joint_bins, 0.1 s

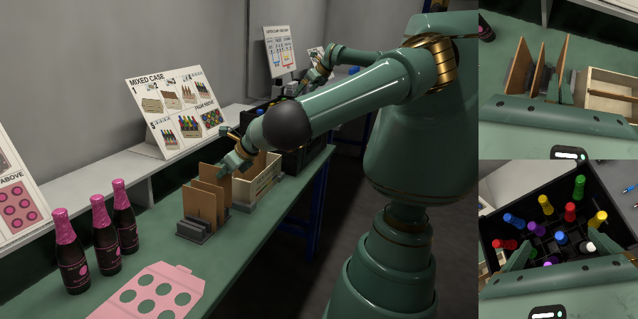R joints 47 69 -45 124 74 -98 -86, 486 -365 310, 58 -17 -79, -27 -96 0, 110. L joints 70 53 -97 108 41 -65 -81, 527 254 159, 65 0 -76, 0 -100 0, 2. Torso joints 401. Base. Camera 42 994 610, 45 -79 -41, -87 -50 1

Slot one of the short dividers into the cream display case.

128 128 128 128 128 128 128 255 137 132 131 136 142 119 125 1 128 128 128 128
